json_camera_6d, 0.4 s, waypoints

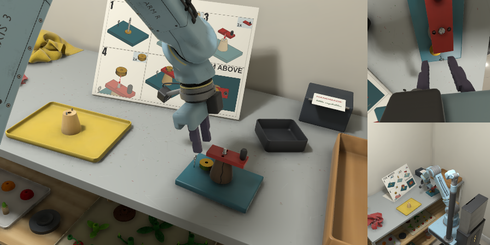R 44 29 709, 17 90 41, -43 44 -78, 35. Base. Camera 1287, 7 -85 -52
{"arm": {"position": [0.044, 0.029, 0.709], "rotation": [0.885, 0.045, -0.464, -0.434, 0.443, -0.785], "gripper": 0.035}, "base": [0.000, 0.000, 0.000]}

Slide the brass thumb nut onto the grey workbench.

{"arm": {"position": [0.051, 0.075, 0.726], "rotation": [0.885, 0.045, -0.464, -0.435, 0.441, -0.785], "gripper": 0.035}, "base": [0.000, 0.000, 0.000]}
